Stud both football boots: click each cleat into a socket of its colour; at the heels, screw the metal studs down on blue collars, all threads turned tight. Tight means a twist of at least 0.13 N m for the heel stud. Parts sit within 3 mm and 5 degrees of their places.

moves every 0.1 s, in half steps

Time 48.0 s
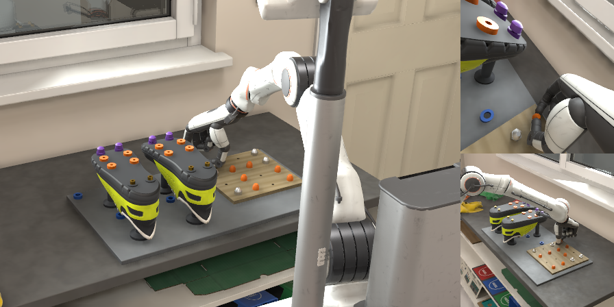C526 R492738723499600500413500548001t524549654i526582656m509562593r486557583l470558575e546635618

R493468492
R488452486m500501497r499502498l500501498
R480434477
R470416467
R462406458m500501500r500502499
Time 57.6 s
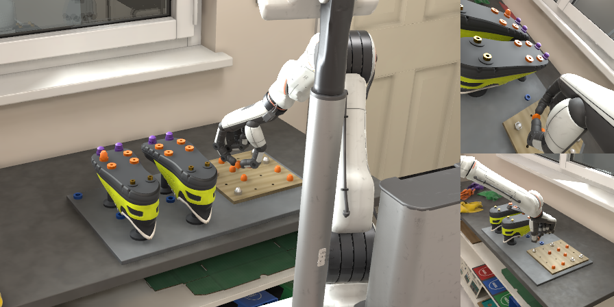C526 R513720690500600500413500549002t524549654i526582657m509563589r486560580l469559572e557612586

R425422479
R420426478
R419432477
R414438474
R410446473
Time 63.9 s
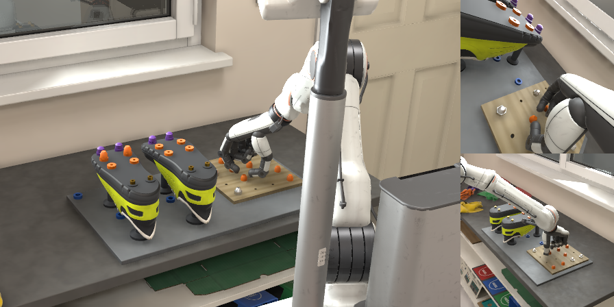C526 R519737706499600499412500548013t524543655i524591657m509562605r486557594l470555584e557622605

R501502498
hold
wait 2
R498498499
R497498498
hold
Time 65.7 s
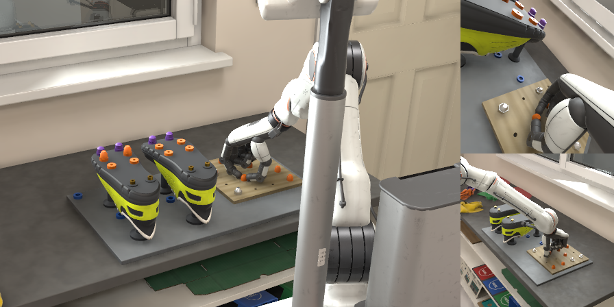C526 R519740706499600500412500548003t525548654i526582656m509562604r486557592l470555583e557622606

Rt501506497i501493497r500500496
Rt501507498i501493498m500500495r500500496l501501496
Rm500500496r500500496l501501496
R501490498i501493497m500500496r500500496
R500482497t500507497m500500496r500501496l500501497
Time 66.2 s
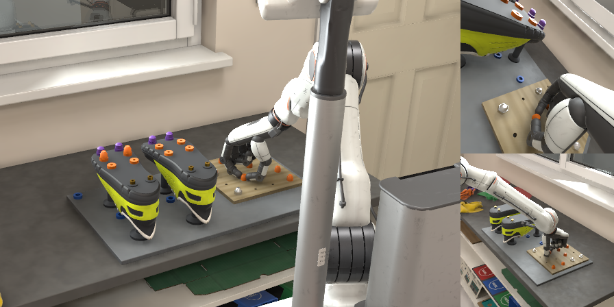C526 R519739706499600500412500548002t525549654i526581657m509562596r487557586l471556577e557622606

R494474495m500500496r499501496l500501497
R486468492m500500496r499501496l500501497
R474454488m500501496r499501497l500501497
R461438482
R449426478t501507497m500502498r500502498l500501499
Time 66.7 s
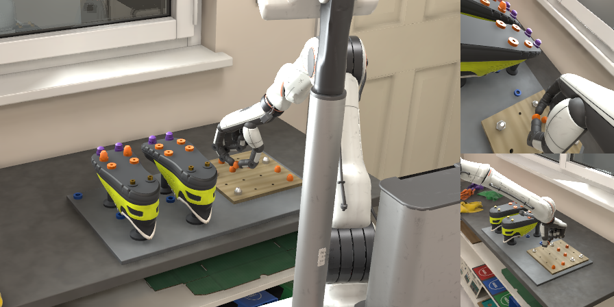C526 R512727703500600500412500548002t524549654i526581657m509563590r486558581l469558573e556618600

R440420473
R434420471
R431424469m500500499r499502499
R426430468
R421434464
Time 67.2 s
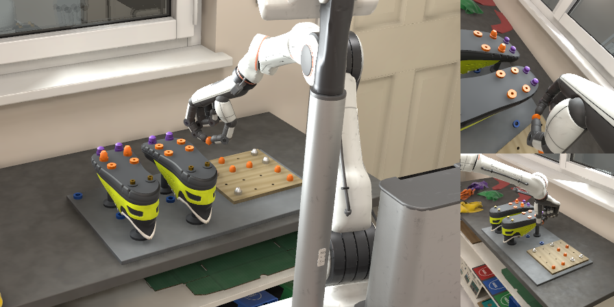C526 R493707695500600500412500548003t524549654i526581657m509564589r485561580l469559573e552613589

R415444462
R411454461
R415472462
R419484464
R435496470
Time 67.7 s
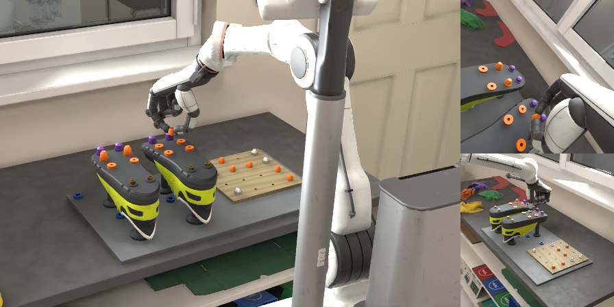C526 R470698686501600500412500548003t525549654i526581657m509564589r485561580l469559573e547612584

R454502477
R479502488
R495500496
hold
hold
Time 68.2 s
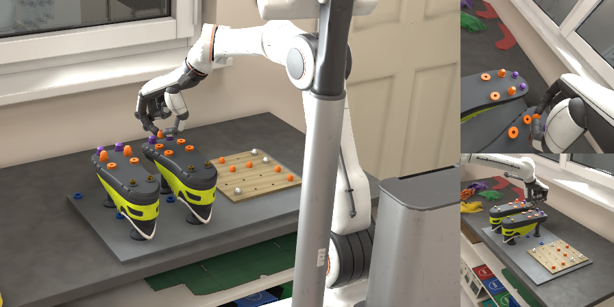C526 R466699684500600500412500548003t525549654i526581657m509564589r485561580l469559573e545612583

hold
hold
R503498500
hold
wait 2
R499508489
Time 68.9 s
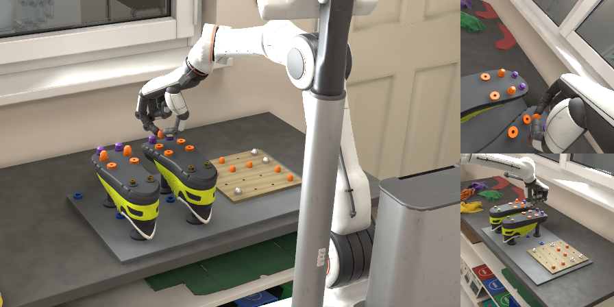C526 R466699684500600500412500548003t525549654i526581657m509564589r485561580l469559573e545612583

R496518482
R497518485
R499512494
R501510496
R501508498
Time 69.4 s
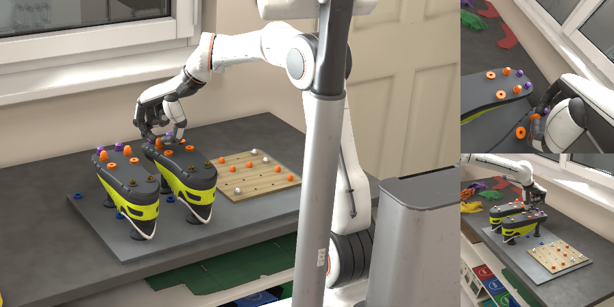C526 R465703681500600500412500548003t524549654i526581657m509564589r485561580l469559573e545612582

hold
hold
R502498497
hold
Rt501505498i501495498
R501500498t500502499i500498499
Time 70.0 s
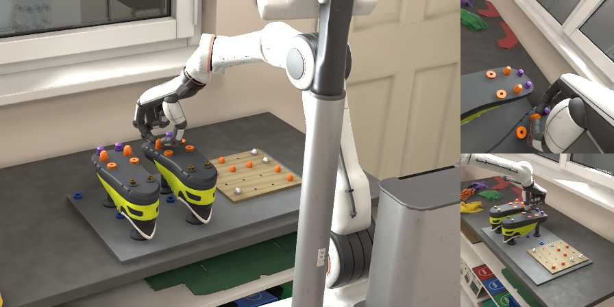C526 R465704681500600500412500548003t524549654i526581657m509564589r485561580l469559573e545612583

Rt500499500i500501500
Rt500498500i500501500
Rt500498500i500502500
R504498498t500497500i499502500
R504494498t500494501i499507500m500499503r500499502l500499502
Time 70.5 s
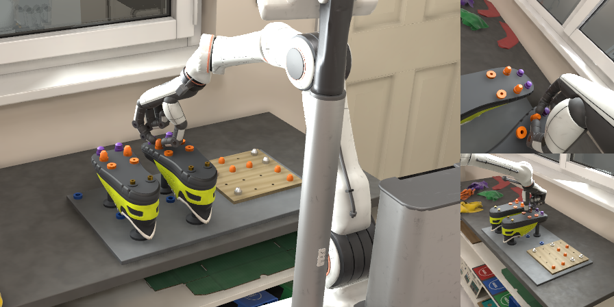C526 R465704681500600500412500548007t524546654i525584657m509564589r485561580l469559573e545612583

R503484500t500495500i499507499m500499508r500498506l501498505
R503476500t500498500m500499508r500498505l500498504
R512472507m500500509r500498509l501498507
R525474517m500500508l501499506
R544486532m500499507r500499507l501499506
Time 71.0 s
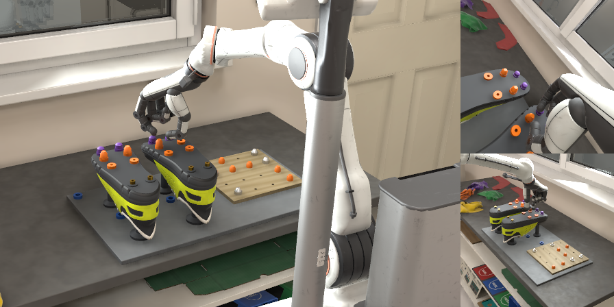C526 R467699683500600500412500548013t524542654i525591656m509563601r486557590l469556581e546611582

R561498545r500500503
R573512557i500499500r500500502
R579524559m500500501
R579536559
R575546556
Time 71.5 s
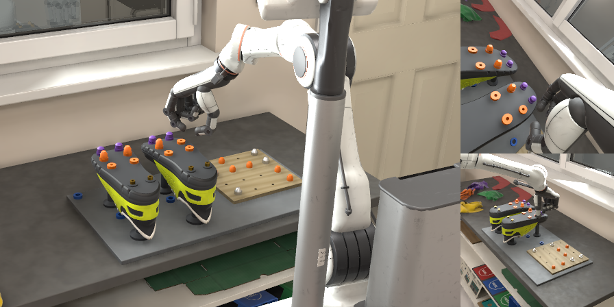C526 R486704698499600500412500548013t524542654i525591656m509561605r486557593l469555584e549614591

R569556554
R566560549
R563566546
R558570546
R553570539
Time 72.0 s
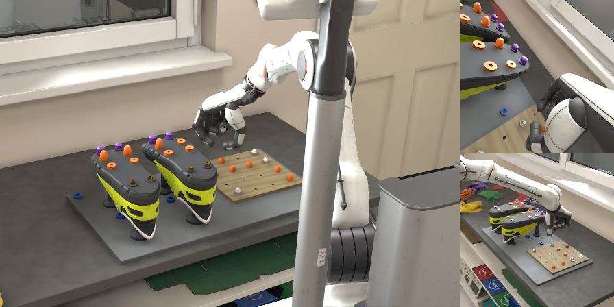C526 R502719710499600499412500548012t524542654i525591656m509561605r486557593l469555584e552622604

R547566534
R536554525
R524542518
R513530510
R506526502
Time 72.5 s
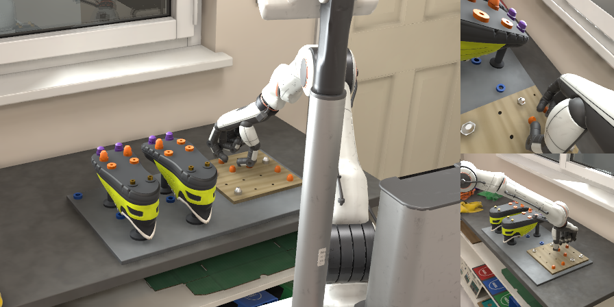C526 R512735718499600499412500548012t524542654i525591656m509561605r486557593l469555584e554629613

R501514498
hold
hold
hold
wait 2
R498498499
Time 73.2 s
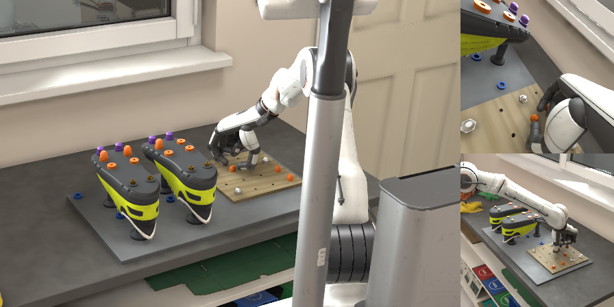C526 R512737718500600500412500548012t524542654i525591656m509561605r486557593l469555584e554629614

hold
hold
hold
R502508497t500505500i500495500
R502516497500502500500t500510500
R500512497t500504500
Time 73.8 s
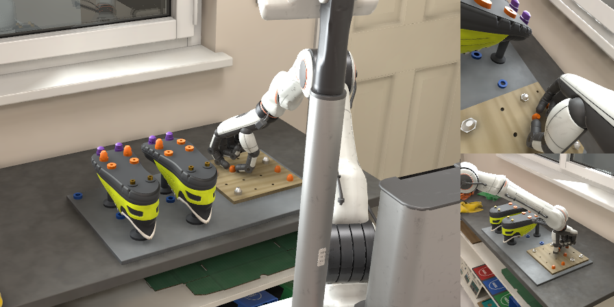C526 R512740718500600500413500549004t524549654i525587656m509561605r486557593l469555584e554630614

R500502497t500502500i500495500
Rt500495500
Rt500497500i500499500
Rt501501499i501498498m500500499r500500499l501500499
Rt501506498i501496497m500500496r500500496l501501496
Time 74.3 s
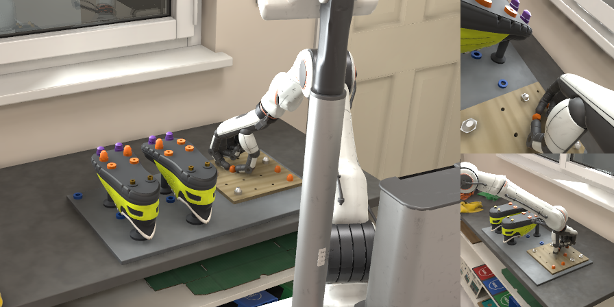C526 R512740718500600500413500549004t524547654i526583656m509561604r486557593l470555584e554630614

Rt501509497i501493497m500500495
Rm500500495r500500496l501501496
Rm500500495r500500496l501501497
Ri501494497m500500496r500501496l501501497
R500490500i501493497m500500496r500501496l500501497
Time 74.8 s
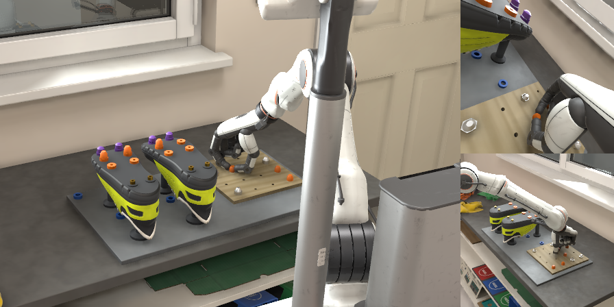C526 R512740718500600500413500549001t525550654i526582656m509562596r486558586l470557578e554630614

R498482499m500500496r500501496l500501497
R496474495m500500496r500501496l500501497
R492470491m500500496r500501496l500501497
R482458484
R471446475m500502498r499502498l500501498
